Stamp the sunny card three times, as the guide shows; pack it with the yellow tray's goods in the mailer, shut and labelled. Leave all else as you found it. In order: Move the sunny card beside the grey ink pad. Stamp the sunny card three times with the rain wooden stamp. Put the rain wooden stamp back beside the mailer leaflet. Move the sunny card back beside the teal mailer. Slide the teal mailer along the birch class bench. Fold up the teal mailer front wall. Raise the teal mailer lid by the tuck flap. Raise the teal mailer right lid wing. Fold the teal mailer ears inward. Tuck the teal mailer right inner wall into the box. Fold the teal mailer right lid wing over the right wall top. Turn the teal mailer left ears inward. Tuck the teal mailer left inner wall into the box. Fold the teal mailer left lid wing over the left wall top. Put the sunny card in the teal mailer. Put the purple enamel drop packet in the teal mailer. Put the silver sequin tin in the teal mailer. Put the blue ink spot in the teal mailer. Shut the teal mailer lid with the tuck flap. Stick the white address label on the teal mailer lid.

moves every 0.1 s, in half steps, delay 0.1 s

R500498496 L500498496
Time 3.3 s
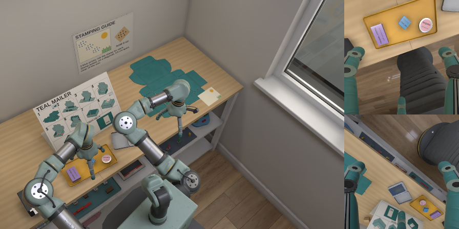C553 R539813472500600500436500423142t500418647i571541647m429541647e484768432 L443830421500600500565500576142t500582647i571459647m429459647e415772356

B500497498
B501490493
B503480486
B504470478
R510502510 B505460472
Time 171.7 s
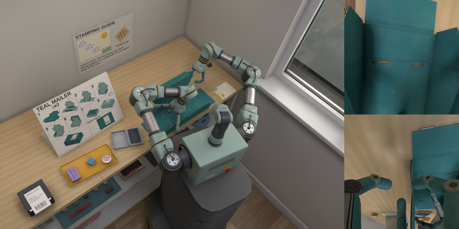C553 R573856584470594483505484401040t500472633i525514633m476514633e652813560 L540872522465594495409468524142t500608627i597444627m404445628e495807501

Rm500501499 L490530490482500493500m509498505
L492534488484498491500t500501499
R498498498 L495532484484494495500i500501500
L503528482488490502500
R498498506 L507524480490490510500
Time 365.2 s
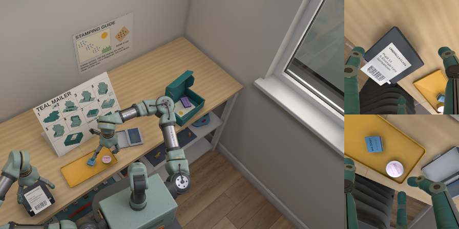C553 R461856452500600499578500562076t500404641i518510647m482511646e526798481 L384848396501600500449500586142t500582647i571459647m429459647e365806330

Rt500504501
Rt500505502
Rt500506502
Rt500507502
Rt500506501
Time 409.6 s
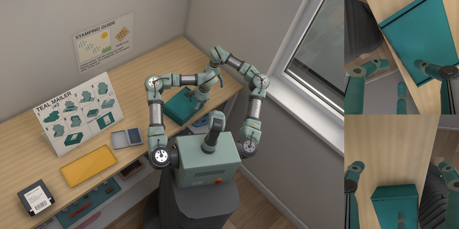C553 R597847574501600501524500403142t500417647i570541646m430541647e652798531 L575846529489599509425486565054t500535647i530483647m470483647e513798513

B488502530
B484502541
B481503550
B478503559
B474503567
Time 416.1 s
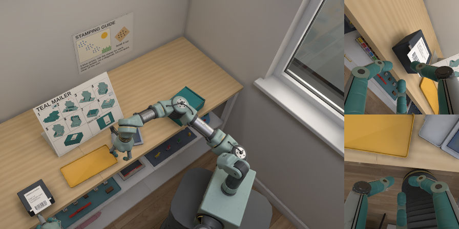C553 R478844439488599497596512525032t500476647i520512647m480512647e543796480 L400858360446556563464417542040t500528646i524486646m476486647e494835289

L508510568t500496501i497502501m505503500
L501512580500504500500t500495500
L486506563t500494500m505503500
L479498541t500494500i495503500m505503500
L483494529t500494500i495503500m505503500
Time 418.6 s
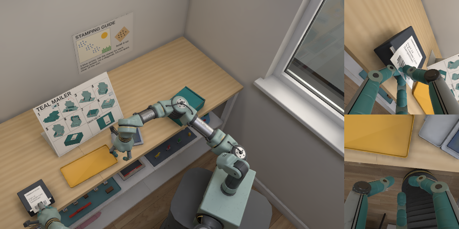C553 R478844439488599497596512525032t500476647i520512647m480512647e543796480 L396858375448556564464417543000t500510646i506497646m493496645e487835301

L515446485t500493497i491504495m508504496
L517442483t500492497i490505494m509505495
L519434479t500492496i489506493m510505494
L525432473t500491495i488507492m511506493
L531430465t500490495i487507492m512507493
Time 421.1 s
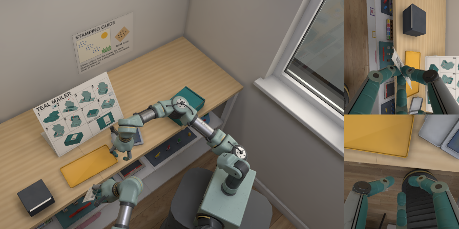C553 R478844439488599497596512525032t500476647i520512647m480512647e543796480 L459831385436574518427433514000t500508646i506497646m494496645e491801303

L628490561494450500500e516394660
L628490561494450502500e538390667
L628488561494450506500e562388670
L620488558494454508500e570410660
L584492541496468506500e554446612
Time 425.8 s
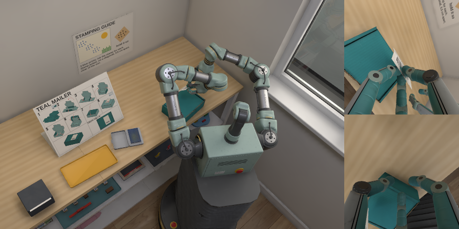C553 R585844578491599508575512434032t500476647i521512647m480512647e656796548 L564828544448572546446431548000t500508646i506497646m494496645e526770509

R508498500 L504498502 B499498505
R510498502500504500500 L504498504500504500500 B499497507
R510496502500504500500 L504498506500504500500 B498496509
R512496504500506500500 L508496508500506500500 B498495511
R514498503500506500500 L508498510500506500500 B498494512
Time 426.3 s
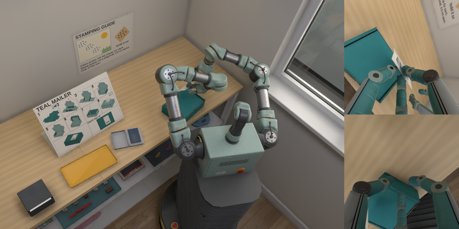C553 R585844578491599508575512435032t500476647i521512647m480512647e656796548 L563828544448572546446431548000t500508646i506497646m494496645e526771507

R516498503500506500500 L508496510500506500500 B498493514
R518498505500506500500 L510498512500506500500 B498493515
R520498507500508500500 L510498512500508500500 B498492517
R520496507502508500500 L510498512502508500500 B497492519
R522498509500510500500 L510498514502510500500 B497491521
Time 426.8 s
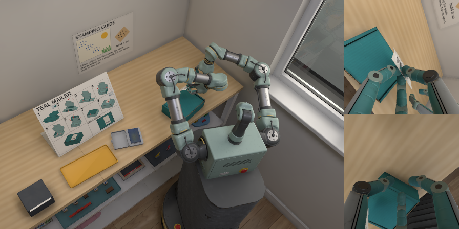C553 R585844578491599508575512435032t500476647i521512647m480512647e657796550 L564828544448572546446431548000t500508646i506497646m494496645e527771504

R524498507500510500500 L513498516500510500500 B497490521
R526498507500510500500 L513498516500510500500 B497490522
R528498511500510500500 L515498519500510500500 B496490523
R528498511500510500500 L515496519502512500500 B496489525
R526496509500512500500 L513496518500512500500 B496488525
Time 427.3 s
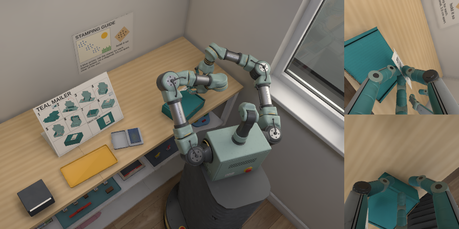C553 R585844578491599508575512435032t500476647i521512647m480512647e658796554 L563828544448572546446431548000t500508646i506497646m494496645e529773496

R528498509500512500500 L515496519500512500500 B497488526
R530498511500512500500 L515498519500512500500 B497488526
R528498511500512500500 L515498521500512500500 B496488526
R528498511500512500500 L515500521500512500500 B496488526
R530496509502512500500 L515498517500512500500 B496488526
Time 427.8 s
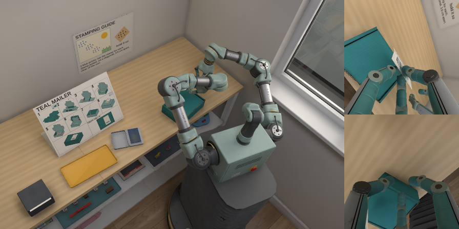C553 R585844578491599508575512435032t500476647i521512647m480512647e659797558 L564828544448572545446431548000t500508646i506497646m494496645e530774491

R528496509502512500500 L515496517502512500500 B496488527
R528498513500512500500 L515498519502512500500 B496488526
R528496511500512500500 L515496519502512500500 B497489526
R528498511500512500500 L513498520500512500500 B497489525
R526498509500512500500 L511498520500512500500 B496489524
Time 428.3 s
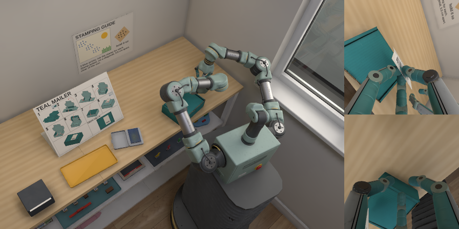C553 R585844578490599508575512435032t500476647i521512647m480512647e660797562 L564828544448572546446430547000t500508646i506497646m494496645e533775485

R524498507500510500500 L513498518500512500500 B496489523
R526496507500510500500 L515498515500510500500 B497490522
R524496509500510500500 L512496514500510500500 B497490521
R522498509500510498500 L509498516500510500500 B497491520
R520498507500508498500 L508498514500510500500 B497492519
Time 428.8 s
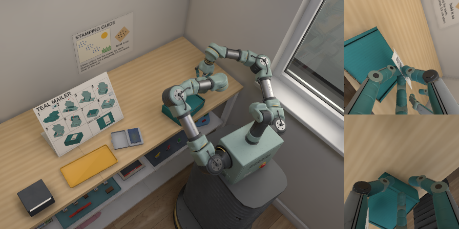C553 R585844578490599508575512435032t500476647i521512647m480512647e660797567 L564828544448572546446431548000t500508646i506497646m494496645e536776480

R520496505500508500500 L510498512502508500500 B498492517
R516498503500506500500 L508498510502506500500 B498493516
R516498505500506500500 L508498510500506500500 B498494514
R514498505500506500500 L508498508500506500500 B498495512
R510496502 L504498506 B498495510
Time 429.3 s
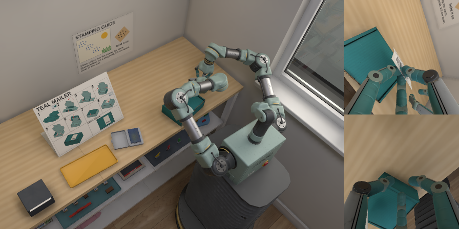C553 R586844578491599508575512435032t500476647i521512647m480512647e661797570 L564828544448572546446431548000t500508646i506497646m494496645e538778476

R508496500502504500500 L504496504500504500500 B498496509
R508496500 L504496504500504500500 B499497507
R506498500500502500500 B499498505
R502498500500502500500
hold
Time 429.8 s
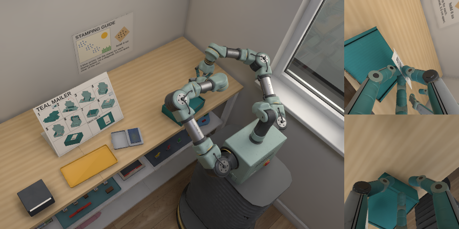C553 R586844578491599508575512435032t500476647i521512647m480512647e661797571 L564828544448572546446431548000t500508646i506497646m494496645e539778474

hold
hold
L510510504500498500500
L518522507500496500500
L518538507
L510542504
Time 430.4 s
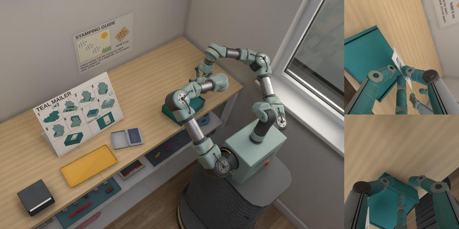C553 R586844578491599508575512434032t500476647i521512647m480512647e661797571 L565830545448572545446431547000t500508646i506497646m494496645e541779476

L502542500
L500540498
L500530496
L502524494
L510520490502500502500
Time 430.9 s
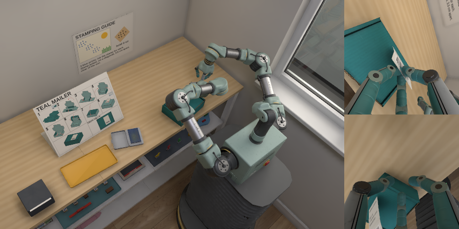C553 R585844578491599508575512434032t500476647i521512647m480512647e661797571 L566839546447572545445431547000t500508646i506497646m494496645e541783480

R496498494 L515522483504500502500
R467504475 L521528479504500504500
R434512454 L521532477504500504500
R408518435500498500500 L521538479504500506500
R399520432 L519542479506500506500e523510523
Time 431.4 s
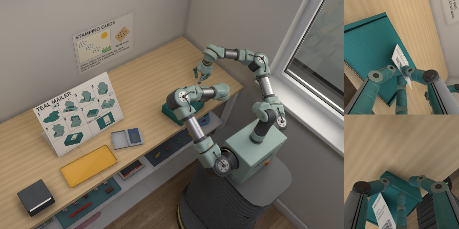C553 R581845575491599508575512434032t500476647i521512647m480512647e656797570 L570845543446570547447428545000t500508646i506497646m494496645e542785483

R399522430 L517542481506500506500e529502521
R404522433 L515538485504500506500e529496517
R412534437500498500500 L510524490e518498511
R424544447
R451546464
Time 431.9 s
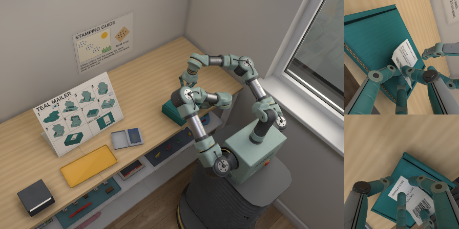C553 R560850561491599508575512435032t500476647i521512647m480512647e635800562 L573854540443566549450425543000t500508646i506497646m494496645e548785487

R477536483
R496524494500500500500 L502498498
R502516498498500498500
hold
hold
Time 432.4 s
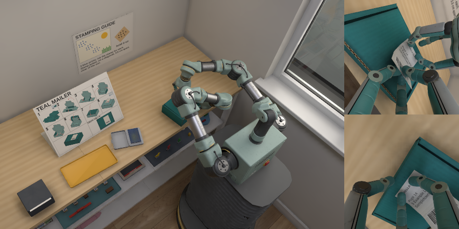C553 R553858556492599507576511436032t500476647i521512646m480511646e628805560 L573854540443566549450425543000t500508646i506497646m494497645e548785487

Rm499501500 L500498498502500500500
hold
R502502500
Rm498501501
Ri500501501
Ri501501501
hold
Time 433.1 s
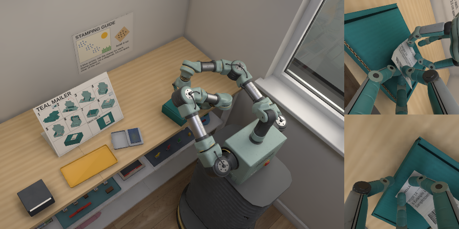C553 R553858556492599507576510436032t500476647i520512646m480512646e628805560 L573854540443566549450424542000t500508646i505497646m494497645e548785487

L498498496
hold
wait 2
Ri502501501
R502506498m498501501
R502508498
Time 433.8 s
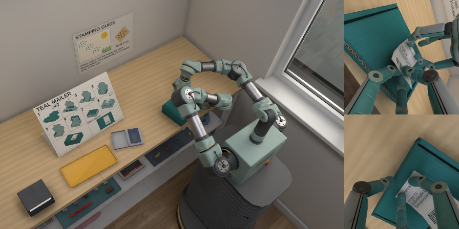C553 R553858556492599507576510436032t500476647i520512646m479512646e628805560 L573854540443566549450424542000t500508646i505497646m494497645e548785487

hold
Rm498502501
hold
Ri503502502m498502502
R500508498
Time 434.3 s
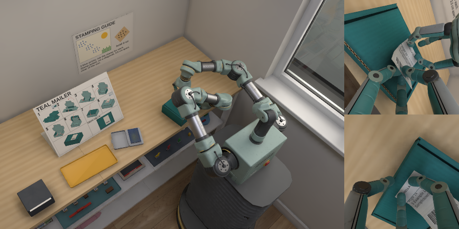C553 R554858556492599507576510435032t500476647i520511646m479511646e628805560 L573854540443565549450424542000t500508646i505497646m494497645e548785487

Rm498503502 Lt500491495i489507492m511506493
Lt500497499i496502498m504502498
Lt500501500i501500500m499500500
Lt500502500i502499500m498499500
Lt500503500i503498500m497499500
Lt500504500i505498500m497498500
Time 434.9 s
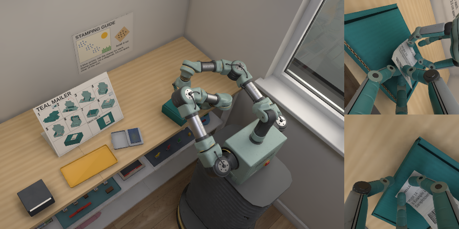C553 R553858556492599507576510435032t500476647i520512646m480512646e628805560 L573854539443566549450424542002t500510646i506496646m492495646e548785487

Lt500509500i512494501m493496500
Ri503502502m497503502 Lt500507500i514493501
Li515493502m494497501
Ri504502501 Li514495502
Li513496503
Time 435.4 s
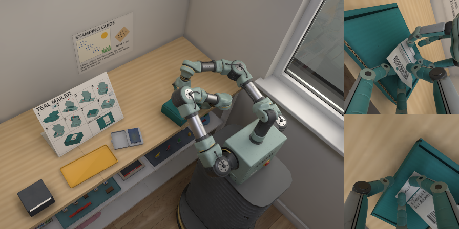C553 R553858556492599507576510435032t500476647i520512647m479512647e628805560 L573854540443565549450424542019t500519646i513490644m485491646e548785487

L498498496i511498503
Rm497502501 Li510499503
hold
Li509500503
Li496502500
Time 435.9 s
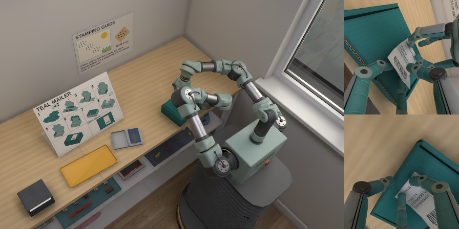C553 R553858556492599506576510435033t500476647i521513646m479513646e628805560 L573854539443566549450424542027t500519646i524488647m484491647e548785487

Ri503501502 Li493502499
L502498498i492502499
L504496496
Ri503500502 L508496492
L514496488
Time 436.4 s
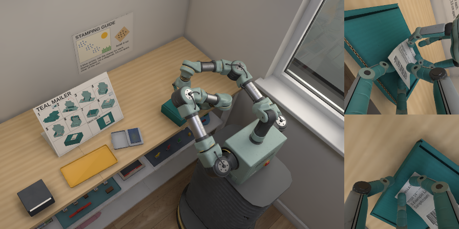C553 R553858556492599507576510435033t500476647i521513646m479512646e628805560 L573854539443566549450424542022t500519646i517490647m484491647e548785487

L521498481
Ri503500502 L529500475
Rm497501502 L537504469
L541506465
L541514463
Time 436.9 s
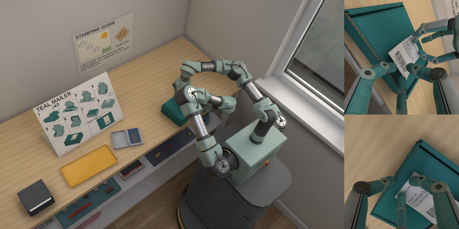C553 R553858556493599507576510435033t500476647i521512647m479512647e628805560 L579854534443565549450424542022t500519646i517490647m484491647e553784489

L539524465
L531546471500500502500
L523562479
L508564492502500504500
L496552502e511530522
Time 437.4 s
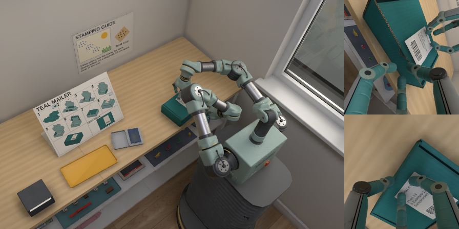C553 R554858556492599507576510435032t500476647i521512647m479512647e628805560 L586863528442565550451424542022t500519646i517490647m484491647e560787495

L488530508e500514508
Ri503500501 L486514510e494500498
Rm497502501 L490504506e492496496
Le494496496
hold
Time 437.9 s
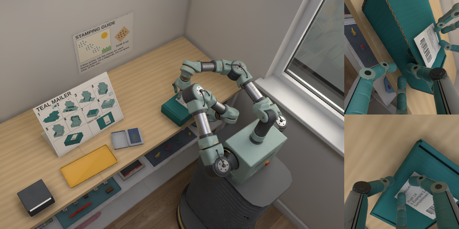C553 R553858556492599507576510435032t500476647i521512647m479512647e628805560 L584869530441564550452423541022t500518646i517490647m484491647e562791497

hold
R502508500m498502501
R506508494 Lt500501501
R514508488 Lt500502501
R519508481498500498500i504501501
R525508475496500494500
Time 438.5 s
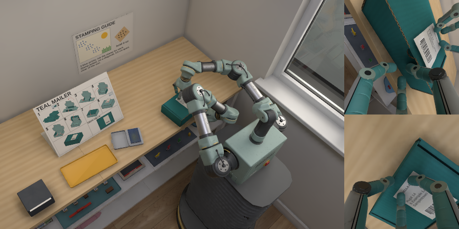C553 R554858555492599507576510435031t500476647i521509646m479510646e628805560 L584869530441564550452423541021t500518646i517490647m484491647e562790497

R527508473494500490500i503505502 Lt500503501
R529508471492500490500i503506502m498505502
R531506471494500492500m497505502
R533506471i502507502m497505502 Lt500503501
R533506469m497506502 Lt500504502
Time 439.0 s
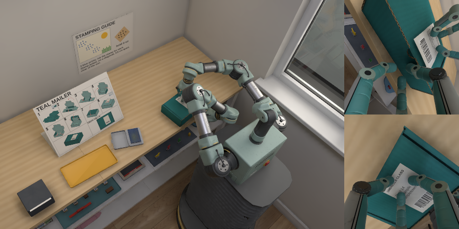C553 R560859550497600503576504435034t500473648i522510646m480511646e630805561 L584869530441564550452423541021t500518646i517490647m484491647e562790497

R535508469t500506498m497505502
R537510467t500511497i502504502
R537510467t500515495i495497498m505496498 Lt500508503
R537508465t500524492i486491493m515491493 Lt500511504
R537508465t500536487i476485486m525485486 Lt500514506
